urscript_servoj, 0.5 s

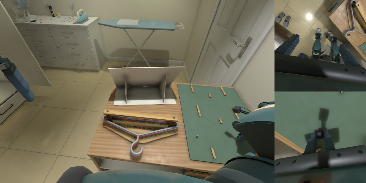R joints 71 104 -121 89 -83 41 -49, 168 -622 57, -1 -1 -100, 49 -87 0, 20. L joints 122 44 -96 111 118 -97 67, 380 165 445, 0 0 -100, 0 -100 0, 110. Torso joints 466. Base. Head -24 43. Camera 105 -34 639, 67 -30 -68, -41 -91 0
servoj([1.2351, 1.8147, -2.1113, 1.5541, -1.4448, 0.7179, -0.8519]) # right
rq_move(208) # right
servoj([2.1365, 0.7754, -1.6730, 1.9406, 2.0531, -1.6998, 1.1773]) # left
rq_move(0) # left
set_torso([0.466])
set_base([0.000, 0.000, 0.0000])
set_head([-0.4197, 0.7521])

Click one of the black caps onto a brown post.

servoj([1.2352, 1.8764, -1.8692, 1.8852, -1.6840, 0.9682, -0.5219]) # right
rq_move(255) # right
servoj([2.1381, 0.7746, -1.6719, 1.9386, 2.0550, -1.7017, 1.1769]) # left
set_torso([0.465])
set_base([0.000, 0.000, -0.0001])
set_head([-0.4177, 0.7517])
